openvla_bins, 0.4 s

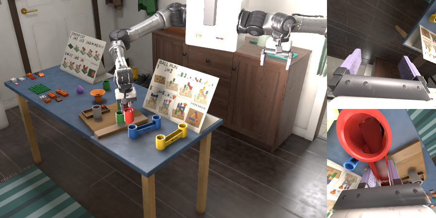R -179 0 1527, 1 87 49, -97 12 -19, 32. L 477 -193 1327, 1 87 50, -87 -24 43, 94. Base. Camera 915, -1 -87 -50

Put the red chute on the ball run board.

85 103 161 126 40 78 61 128 128 128 128 128 128 255 128 128 128
